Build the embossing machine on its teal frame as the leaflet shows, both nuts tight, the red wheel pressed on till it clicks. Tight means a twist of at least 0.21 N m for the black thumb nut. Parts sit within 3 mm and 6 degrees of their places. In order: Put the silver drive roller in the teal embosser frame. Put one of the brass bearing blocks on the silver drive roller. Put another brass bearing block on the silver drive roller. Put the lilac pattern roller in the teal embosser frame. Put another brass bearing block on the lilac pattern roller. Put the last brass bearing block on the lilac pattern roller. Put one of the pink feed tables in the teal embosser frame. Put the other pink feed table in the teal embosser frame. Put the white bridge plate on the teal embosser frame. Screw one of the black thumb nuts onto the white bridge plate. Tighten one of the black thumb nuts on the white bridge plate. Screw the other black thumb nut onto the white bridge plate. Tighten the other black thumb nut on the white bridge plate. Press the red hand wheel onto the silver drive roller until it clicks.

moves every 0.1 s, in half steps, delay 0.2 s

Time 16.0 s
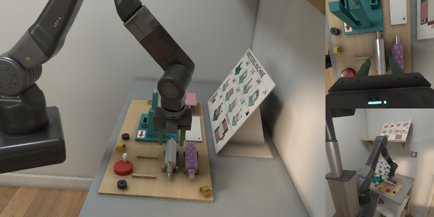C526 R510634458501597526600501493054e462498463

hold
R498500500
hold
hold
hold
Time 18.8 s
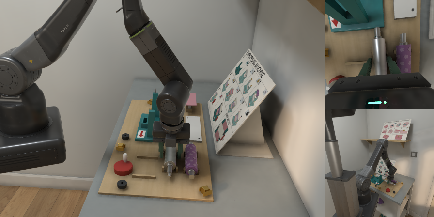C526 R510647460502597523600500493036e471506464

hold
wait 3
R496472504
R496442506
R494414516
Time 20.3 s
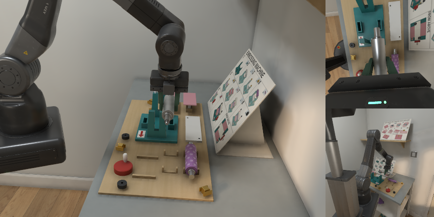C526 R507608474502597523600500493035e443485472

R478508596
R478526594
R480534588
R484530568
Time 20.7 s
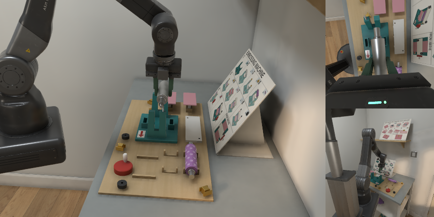C526 R502607495502597523600500493035e437482480

R488520544
R492510524
R496502514
R498500508
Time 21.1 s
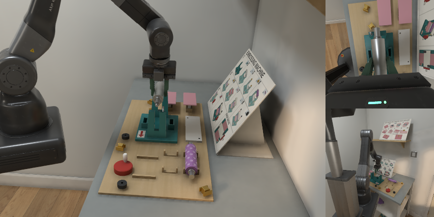C526 R499614508502597523600500493035e439484487

R498500504
hold
hold
hold
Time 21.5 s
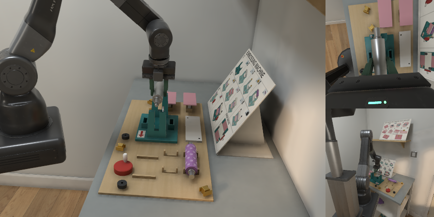C526 R499614510502597523600500493035e439485489

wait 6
R498496498
hold
hold
hold
R500520498
R500542496
R500542496
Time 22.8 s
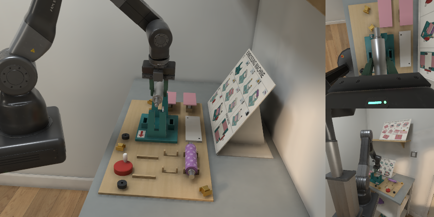C526 R499615510502597523600500493035e439485489

R498532498
R498534498
R498544498
R498554498
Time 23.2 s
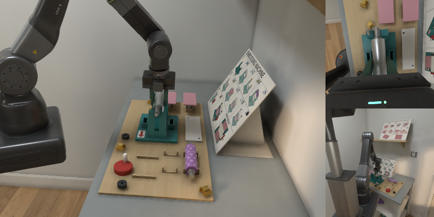C526 R499625510502597523600500493035e446489491

R498558498
R498544498
R498524498
R498510498
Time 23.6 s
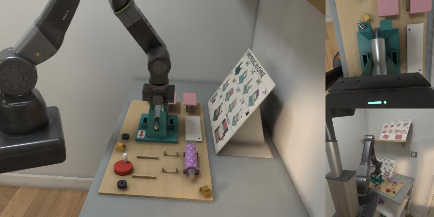C526 R499637510502597524600500493035e455496494

R498504498
hold
hold
R498502498500500502514
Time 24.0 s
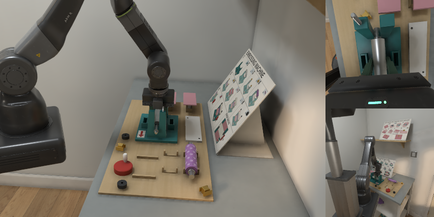C526 R499640510502597524600500493035e458498495

hold
hold
R498500500
hold
hold
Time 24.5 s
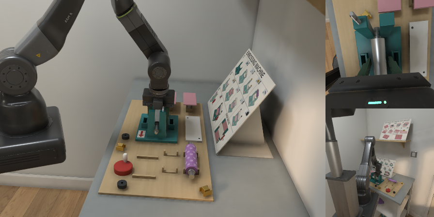C526 R499640509501597524600501493049e459499495

hold
R494468490498498500497
R486440480498492500500
R470442472498480498500
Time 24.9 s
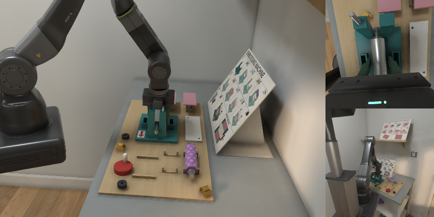C526 R499640509501597524600501493049e458499495

R458462470494468500500
R454478472492464500500
R452488474494464500500
R452494472494462500500
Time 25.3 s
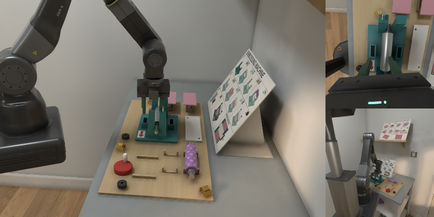C526 R493629503498598521599500511049e449491491

R456496470494462498500
R460496470494462498500
R462498470494464498500
R462502470494464496500
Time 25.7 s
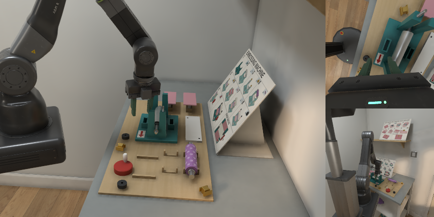C526 R483628497494599515592500539046e444487489

R464504470494464496500
R468506468494464496500
R472508466496462496500
R476510466496462496500
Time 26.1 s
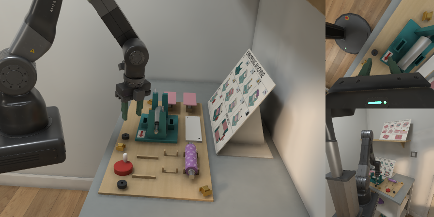C526 R475628491493599509578500563046e441485488

R478512464496464496500
R480516464496464494500
R484520464496464494500
R488522462496464494500
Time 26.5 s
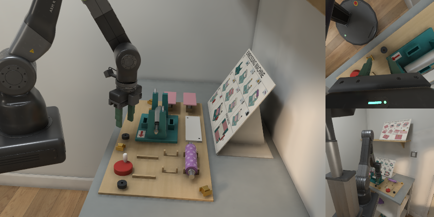C526 R470631483495600504557500582046e441485487

R490524462496464494500
R494520470498472496500
R498514478498482496500
R498510486498488498500
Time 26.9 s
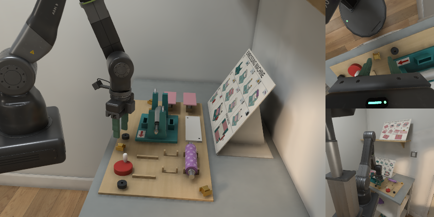C526 R468636475498600501532500595046e446488485

R496506492500494500500
R498502496500496498500
R500500498
hold
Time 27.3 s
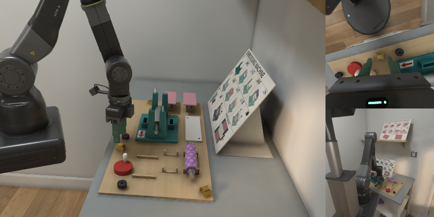C526 R468638472499600500525500597046e449490484

hold
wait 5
R500520500
R500538502
R500538502
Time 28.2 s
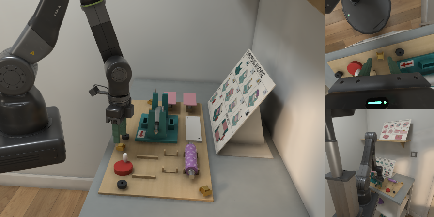C526 R468638472500600500524500597046e449490484

R500528500
R498516498
R498508500
R498504500
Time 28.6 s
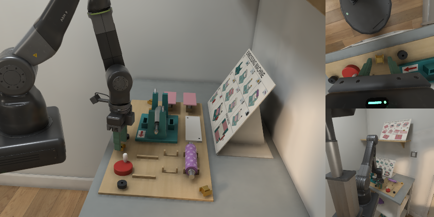C526 R468646472500600500524500597046e458496487

hold
hold
R498498500500500500460
R498498500500500500460
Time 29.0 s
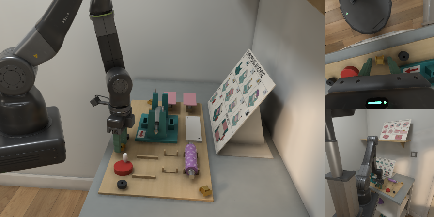C526 R468647472500600500524500597046e460497487

R498498500500500500460
R498500500500500500468
hold
hold
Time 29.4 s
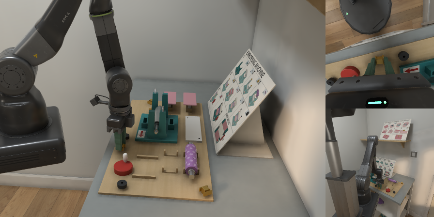C526 R468647472500600500524500597024e459497487

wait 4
R508468504500498500500
R518434510500496500500
R530414518500494500500
R542410526500490500500
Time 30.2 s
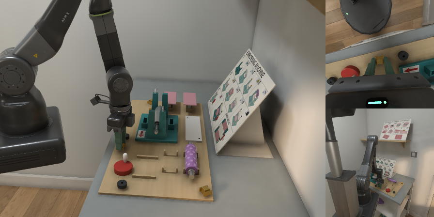C526 R469645473500600500524500597024e457495486

R552412530500488500500
R560418534500488500500
R572432540500490500500
R576450544500490500500
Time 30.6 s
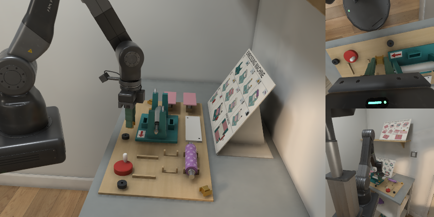C526 R478625478500600500517500599024e438483483

R564476538500490500500
R546494526
R528502514502498498500
R516500508502498498500
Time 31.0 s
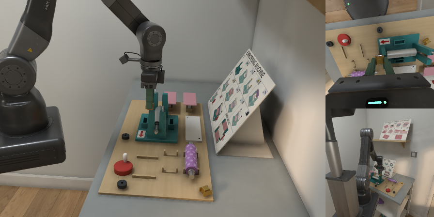C526 R493614487499600500509500600024e436483484

R506500504
R504498504
hold
hold
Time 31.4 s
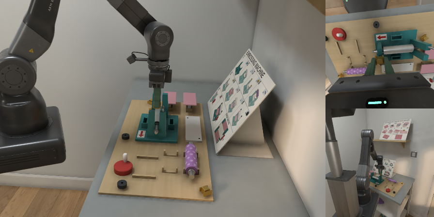C526 R498615489500600500507500600024e439484486

hold
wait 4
R498512500498498500500
R498526500498496500500
R498530500
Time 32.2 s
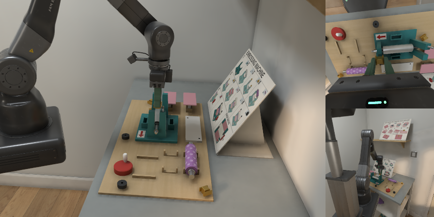C526 R498615489500600500508500600024e440484486

R498532498
R498544498
R498556498
R498546498
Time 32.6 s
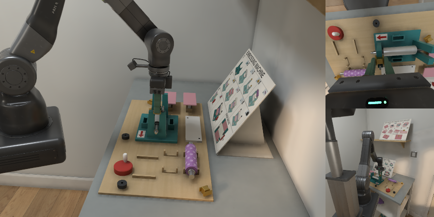C526 R498621489500600499506501600024e444487488

R498530498
R498516498
R498508498
R498502498
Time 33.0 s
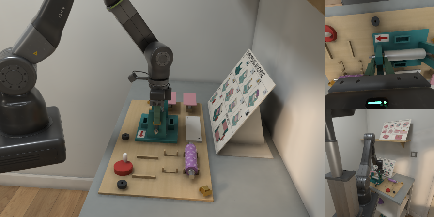C526 R498631489500600500506500600024e452492490

hold
hold
R498500498500500500522
hold
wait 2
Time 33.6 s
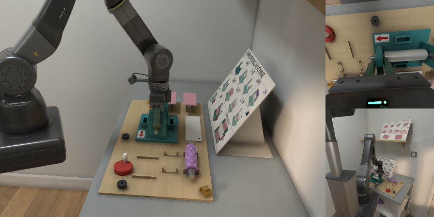C526 R498633489500600500506500600024e453493491

hold
hold
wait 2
R498466500
R498432500500496500500
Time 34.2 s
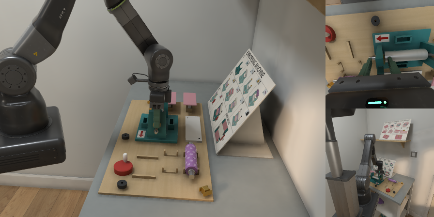C526 R498633489500600500506500600046e453493490

R502412492500490500500
R508410480498484500500
R520428456500480500500
R532456432500480500500
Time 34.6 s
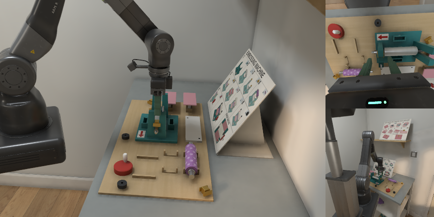C526 R499618488500600500501500600046e444487487

R540490418500482500500
R542516416500482500500
R540532416498484500500
R540538418498486500500
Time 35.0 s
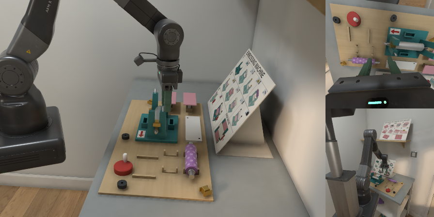C526 R506611473500600500486500599046e441484479

R538542420500488500500
R538542420500488500500
R538540420498488498500
R538540420498488498500
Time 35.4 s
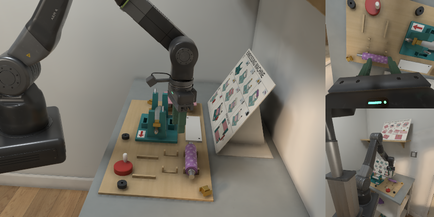C526 R515620455499600500475499597046e454491471

R538540420500486500500
R538542420500486500500
R538540420498488498500
R534538424498488498500
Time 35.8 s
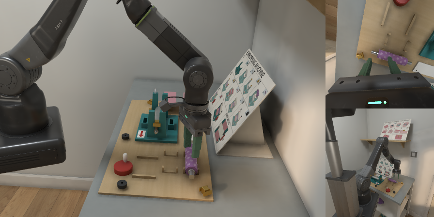C526 R524629437499600500465499594046e465501462

R526528442498490500500
R518518462500494500500
R510510478500496498500
R504506488
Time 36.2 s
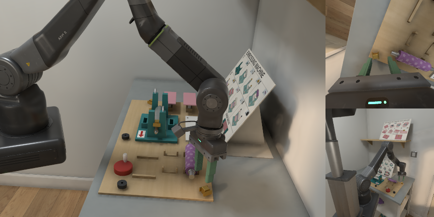C526 R532637422499600500458500591046e473511452

R502502494
hold
hold
R498498500
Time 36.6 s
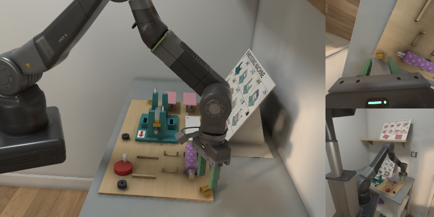C526 R533638419500600500457500590046e475513450

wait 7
R498498502
hold
hold
hold
R498516504500502500500
R498536506
R498536506500502500500
R498526504
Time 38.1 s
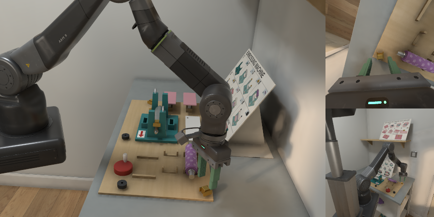C526 R533640419500600500457500590046e476514450

R498516502
R500508500
hold
hold
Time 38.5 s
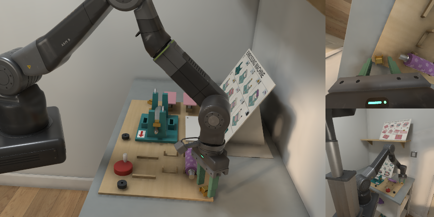C526 R533646420500600500458500591046e479518449

hold
R496498502500500500460
R496498502500500500460
R498498502500500500460
R498498500500500498466
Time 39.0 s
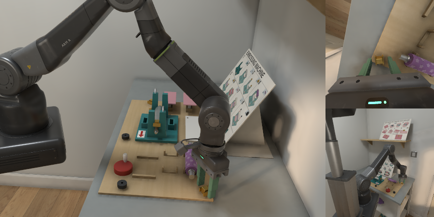C526 R533647420500600500458500591044e479519449

hold
hold
hold
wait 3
R494474518498502500500
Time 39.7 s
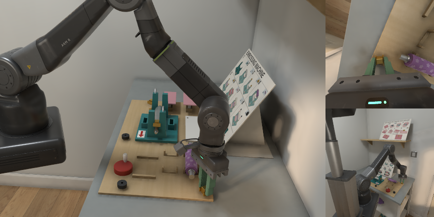C526 R533647420500600500458500591024e479518449

R488450538498506500500
R480442564500510500500
R472448582500512500500
R470454592500512500500
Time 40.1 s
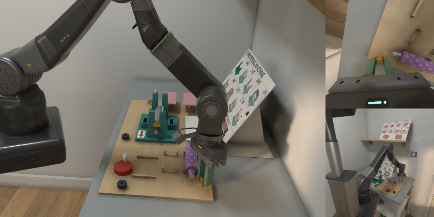C526 R532640426500600499461501592024e476514452

R470458596500512500500
R470464596502514500500
R470470598502514500500
R470474600500512500500
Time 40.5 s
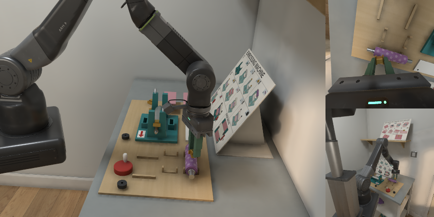C526 R526631446501600499470501595024e468503464

R468478602500512502500
R466482600502512502500
R468484600502512500500
R468484600500512500500
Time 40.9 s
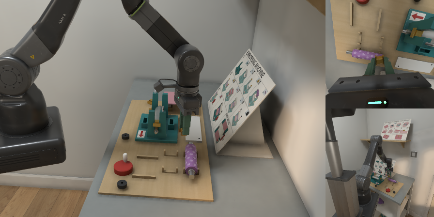C526 R519626468500600499480501598024e461497476

R468484600500514500500
R468482600502514500500
R468482600502512500500
R468480600502512500500
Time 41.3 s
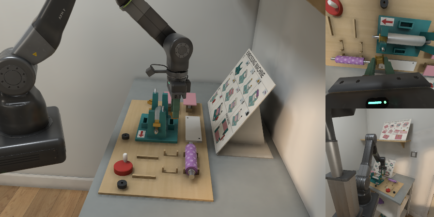C526 R512623490500600499490501599024e454493487

R470480600502512500500
R470478600500512500500
R470478594500512500500
R476480572502510500500
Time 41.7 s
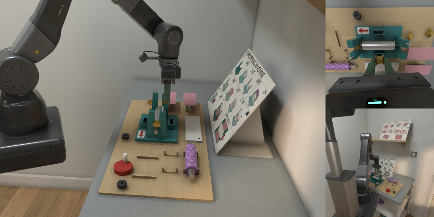C526 R506619512500600499499501600024e446491497

R484486548502506500500
R492490528502504500500
R496494516
R496496508
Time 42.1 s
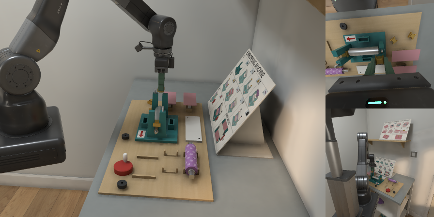C526 R501615527500600499506501600024e441490504

R496498504500500500500
hold
hold
hold
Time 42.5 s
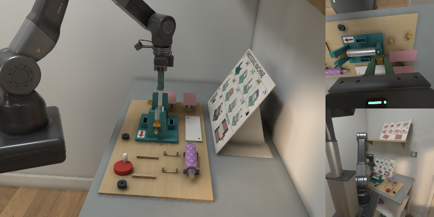C526 R501615529500600500507500600024e440490505

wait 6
R500498496
hold
hold
hold
R498512496500502498500
R498524494
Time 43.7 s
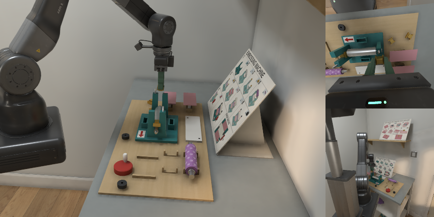C526 R501615529500600500507500600024e440490504

R500530496500500498500
R500530498
R500544498
R500556498
